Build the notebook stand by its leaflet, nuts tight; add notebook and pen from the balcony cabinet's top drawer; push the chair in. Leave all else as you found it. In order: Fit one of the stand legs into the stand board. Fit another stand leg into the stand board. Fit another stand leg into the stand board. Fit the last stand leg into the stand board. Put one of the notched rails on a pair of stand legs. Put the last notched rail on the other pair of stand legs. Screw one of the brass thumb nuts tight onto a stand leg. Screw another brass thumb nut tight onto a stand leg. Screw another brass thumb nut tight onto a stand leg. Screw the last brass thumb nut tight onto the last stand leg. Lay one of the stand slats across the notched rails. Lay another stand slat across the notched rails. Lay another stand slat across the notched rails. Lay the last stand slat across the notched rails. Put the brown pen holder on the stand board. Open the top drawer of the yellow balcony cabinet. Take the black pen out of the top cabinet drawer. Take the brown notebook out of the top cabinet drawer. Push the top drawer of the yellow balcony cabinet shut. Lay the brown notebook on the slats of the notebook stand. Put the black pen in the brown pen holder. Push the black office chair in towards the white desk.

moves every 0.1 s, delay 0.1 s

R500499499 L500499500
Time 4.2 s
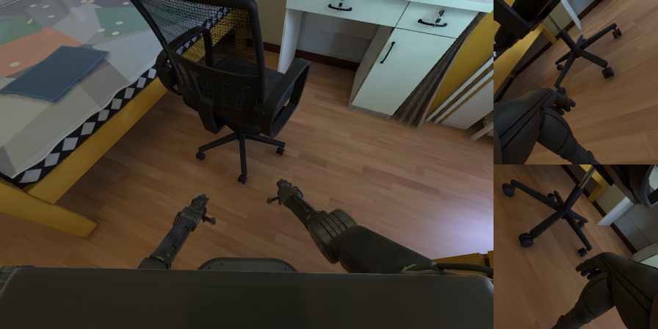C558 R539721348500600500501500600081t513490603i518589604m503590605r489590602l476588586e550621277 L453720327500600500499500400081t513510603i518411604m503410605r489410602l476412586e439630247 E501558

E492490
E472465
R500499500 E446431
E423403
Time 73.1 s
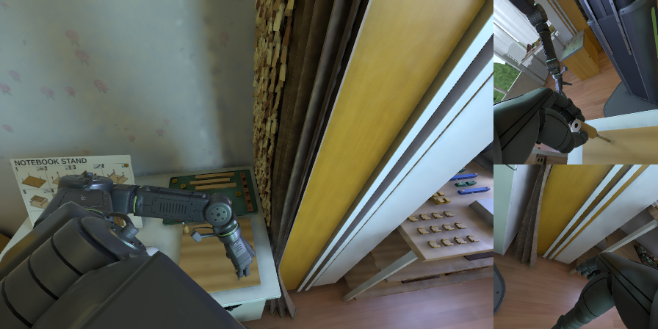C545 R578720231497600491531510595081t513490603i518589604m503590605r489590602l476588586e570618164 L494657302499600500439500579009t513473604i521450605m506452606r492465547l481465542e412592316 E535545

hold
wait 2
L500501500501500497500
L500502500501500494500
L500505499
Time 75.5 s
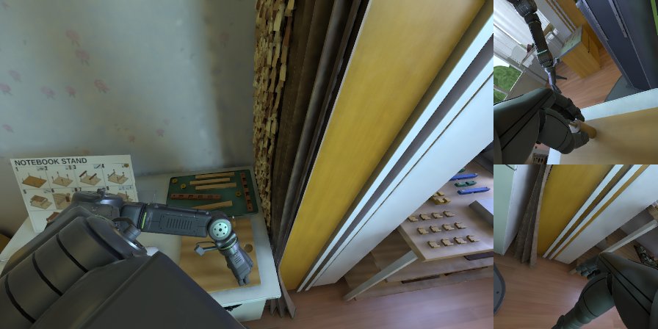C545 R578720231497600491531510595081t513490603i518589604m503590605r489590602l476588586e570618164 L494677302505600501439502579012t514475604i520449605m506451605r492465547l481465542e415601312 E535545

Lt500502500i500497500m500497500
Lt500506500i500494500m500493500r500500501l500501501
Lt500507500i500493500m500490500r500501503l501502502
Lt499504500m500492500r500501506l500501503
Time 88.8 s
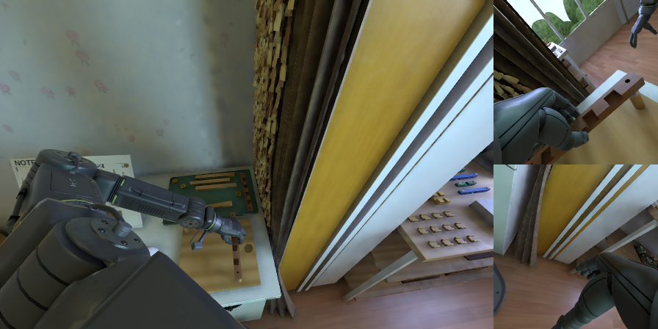C545 R578720231497600491531510595081t513490603i518589604m503590605r489590602l476588586e571618164 L489668326508600497401507490018t513473605i518443607m502443607r492466556l483467550e407578319 E535545

L500511499
L500509500
hold
hold
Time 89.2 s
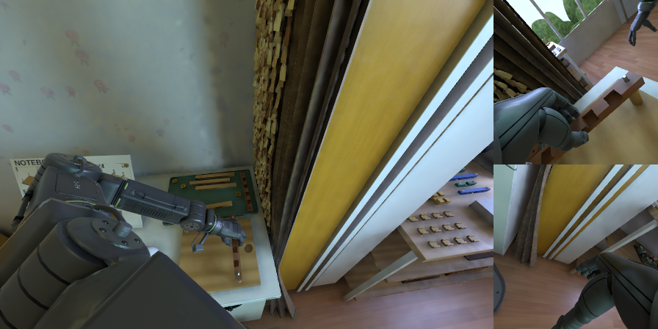C545 R578720231497600491531510595081t513490603i518589604m503590605r489590602l476588586e570618164 L489672326507600497401507490018t513473605i518443607m502443607r492466556l483467550e408581319 E535545

L500501499
hold
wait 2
Lt498508500i500498500m500496500
Li500497500
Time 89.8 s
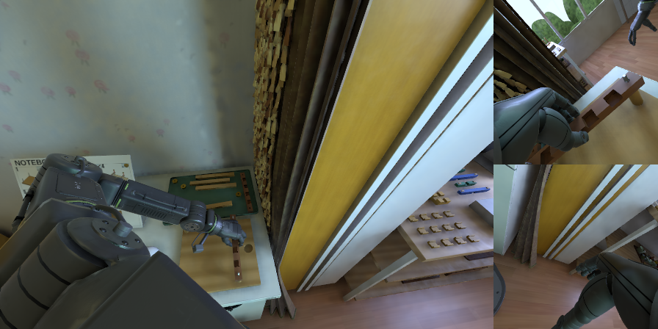C545 R578720231497600491531510595081t513490603i518589604m503590605r489590602l476588586e571618164 L489672326508600497401507490018t513473605i518443607m502443607r492466556l483467550e408581319 E535545

Lt499509500i500496500m500496500
Lt499509499i500498500
Lt499504499m501500499
Lt499500500i500499500
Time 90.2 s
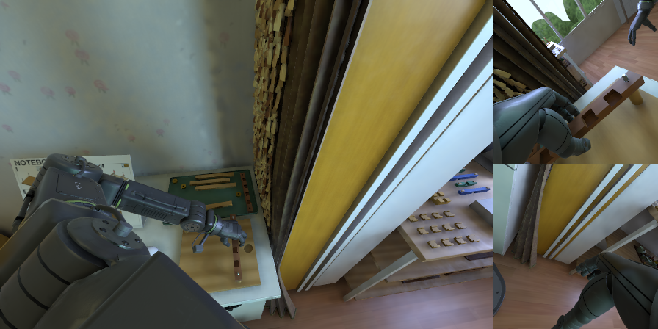C545 R578720231497600491531510595081t513490603i518589604m503590605r489590602l476588586e571618164 L489672326507600497401507490032t511484604i518439607m502439607r492466556l483467550e408581318 E535545

Li500498499m501500499
Lt500498500
hold
Li500501500
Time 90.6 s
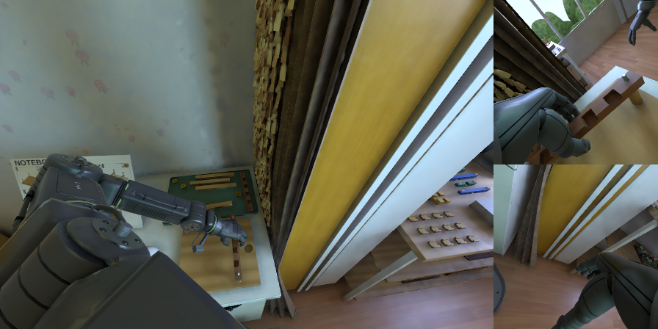C545 R578720231497600491531510595081t513490603i518589604m503590605r489590602l476588586e570618164 L489672326507600497401507490032t511482604i518437606m503439606r492466556l483467550e408581319 E535545

Li500502500
Li500502499
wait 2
L500488499t502500500i502499500m502501499
L500476501t502495500i502502500m502503499r500500499
L501465511t502499500i502501500m502500500r499500500
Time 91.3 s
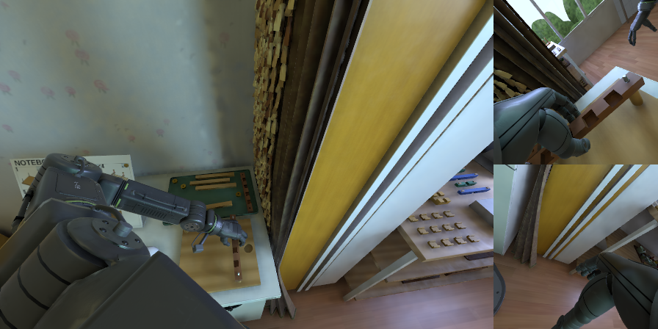C545 R578720231497600491531510595081t513490603i518589604m503590605r489590602l476588586e570618164 L489671326507600497401507490030t512482604i519439605m504440605r492466556l483467550e408581318 E535545

L503462524499499500500t501497500m501502500
L506466542497498501500t500502500m500499500
L509472558495498501500
L510477569494498501500
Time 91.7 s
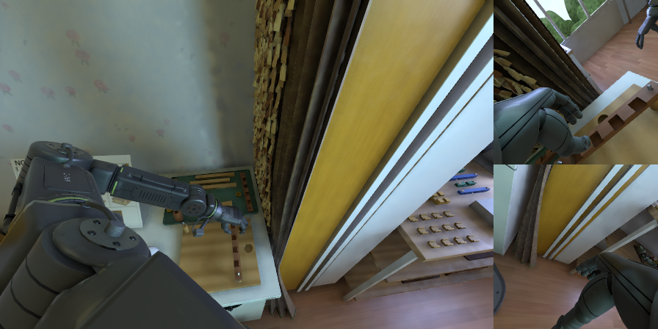C545 R578720231497600491531510595081t513490603i518589604m503590605r489590602l476588586e571618165 L490660334507600496401506489027t513480604i520440605m505441605r491466555l482467550e406574320 E535545

L512479574494498501500
L512480575494498500500r501500500
L512480575495498501500
L512480575495498501500
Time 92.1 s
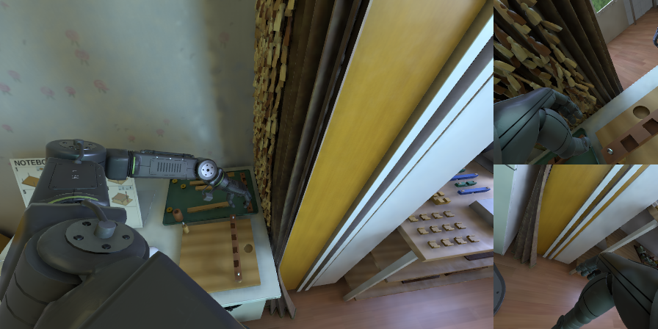C545 R578720230497600491531510595081t513490603i518589604m503590605r489590602l476588586e571618164 L493654357505599490401504486029t513482604i520440605m505440605r492466555l482467550e412576324 E535545

L512480574495498501500
L511482572495497501500e551512525
L510483567496497502500
L508486556497498502500
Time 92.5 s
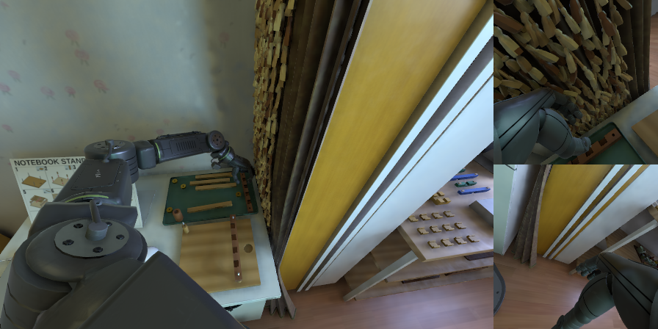C545 R578720230497600491531510595081t513490603i518589604m503590605r489590602l476588586e570617164 L497648380505598483401502484029t513482604i520440605m505440605r492466555l482467550e425581331 E535545

L506488543498498502500
L504492527
Lm499492501
Lm499493501
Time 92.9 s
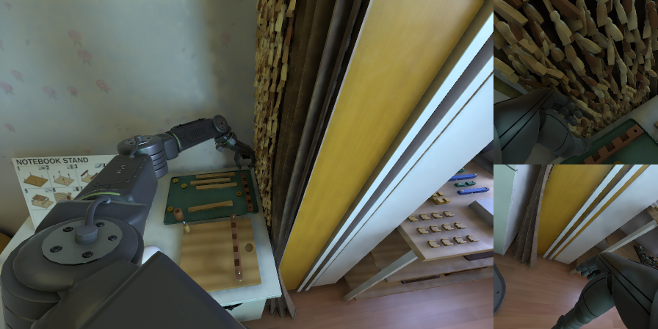C545 R579720231497600491531509595081t513490603i518589604m503590605r489590602l476588586e571618165 L499644394505598481401501483028t513482604i520440605m505443605r492466555l482467550e440583338 E535545

R501500500 L502500503500499501500
Li500498501
Li500497501
hold
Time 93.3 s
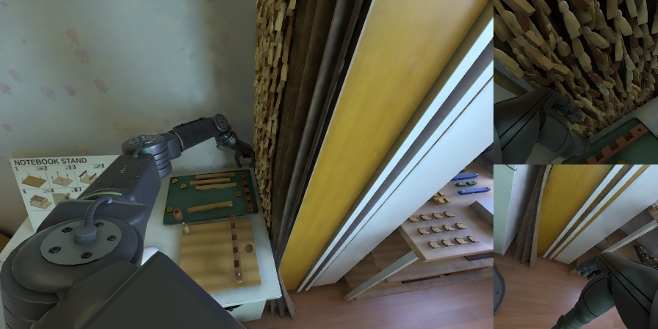C545 R579720230497600491531510595081t513490603i518589604m503590605r489590602l476588586e571617164 L498645394504598481402501482028t513482604i520441605m505441605r492466555l482467550e442583338 E535545

L503499499i500498500m500497501
R501504499e500504500 L503503499e502503501
R501512499e500511500 L503510499e502510501
R501521500e500521501 L503520499m500497500e502520501
R500530500e499529502 L503532498i500497499e504528500
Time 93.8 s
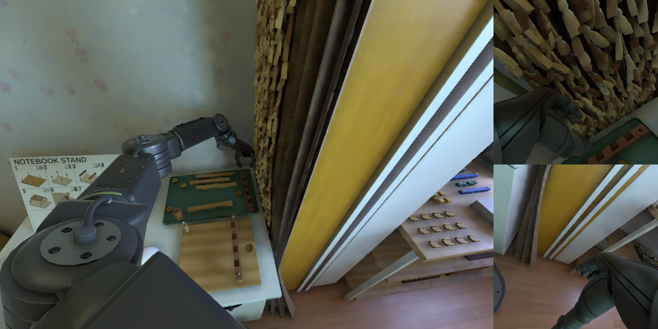C545 R579720231497600491531510595081t513490603i518589604m503590605r489590602l476588586e571617165 L499644395505598481402502482028t513482604i520440606m505442605r492466555l482467550e442582338 E535545

R500535500e498533504 L503539498i500500499m500493501e505533500
R501534500e498532503 L504540497i500501500m500491502e506534500
R502532500e499530501 L507539496m501490501e506532500
R502529500e500528500 L504530499e503528501
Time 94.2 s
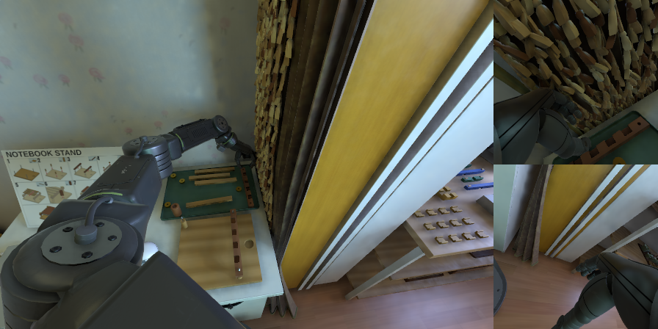C545 R579722230497600491531510595081t513490603i518589604m503590605r489590602l476588586e571617165 L499646394506598481402502482030t513482604i520439605m505439606r492466555l482467550e443582337 E535545

R500528499e500528500 L501528498e502528501
R499528499e500529500 L498528497m500501500e501529500
R499525499e501527498 L498526498m500504500e499527500
R500518500e503522496 L499519499m500505500e498523501
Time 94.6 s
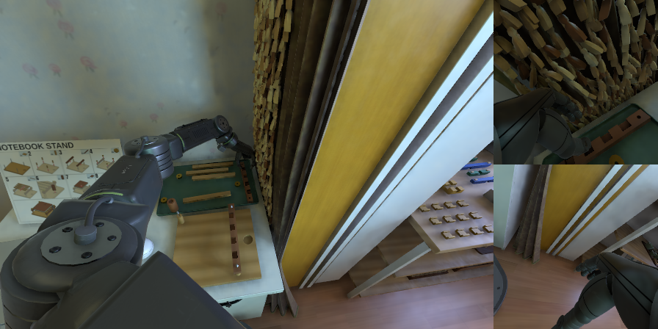C545 R578722230497600491531510595081t513490603i518589604m503590605r489590602l476588586e570617165 L499646394504598481402500482031t513482604i520440605m505436606r492466555l482467550e443582338 E535545

hold
R500504499
hold
Lm500500499
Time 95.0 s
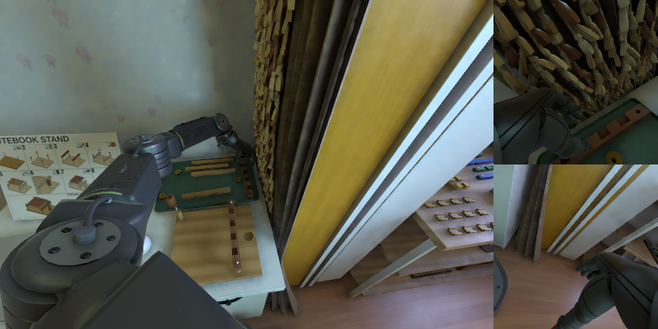C545 R578720230497600491531510595081t513490603i518589604m503590605r489590602l476588586e570617164 L499644394504598481402500482029t513482604i520440605m505440606r492466555l482467550e442582338 E535545

hold
hold
L500512498
L500525498
L500536497
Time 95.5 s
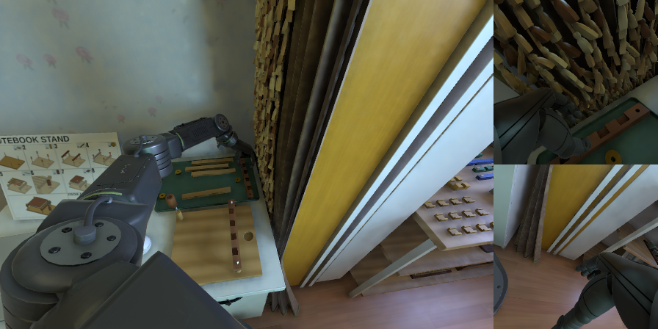C545 R578720230497600491531510595081t513490603i518589604m503590605r489590602l476588586e570617164 L498646394504598481402500482029t513482604i520440605m505440605r492466555l482467550e442583338 E535545

L501539498m500499501
L500534499
L500526499
L499516499
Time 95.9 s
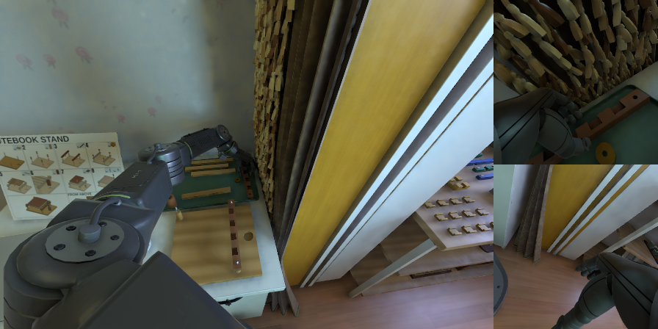C545 R578720230497600491531510595081t513490603i518589604m503590605r489590602l476588586e570617164 L498657394504598480402500482030t513482604i520440605m505439606r492466555l482467550e448588337 E535545

hold
L500502499
hold
hold
Lt501492500i498503500m498504500
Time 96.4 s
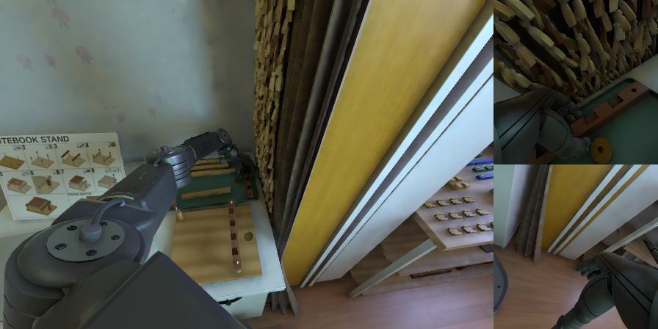C545 R578720230497600491531510595081t513490603i518589604m503590605r489590602l476588586e570617164 L498661394504598481402500482030t513482604i520440605m505440606r492466555l482467550e452590336 E535545

hold
Li498503500m498504500
Lt500495500i499503500m500504500
Lt500494500i500503500m500504500
